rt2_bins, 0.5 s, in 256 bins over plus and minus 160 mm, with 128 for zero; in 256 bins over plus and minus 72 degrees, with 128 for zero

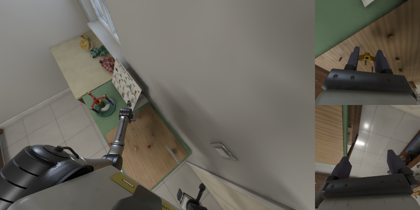R 50 -250 203, 0 0 -100, 0 -100 0, 94. L 309 330 72, 0 0 -100, 41 -91 0, 41. Base. Head 27 68. Camera 211 26 961, 33 17 -93, 46 -89 0

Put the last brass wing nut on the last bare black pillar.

0 128 128 128 128 128 128 0 110 192 183 128 127 175 170 128 128 128 128 128
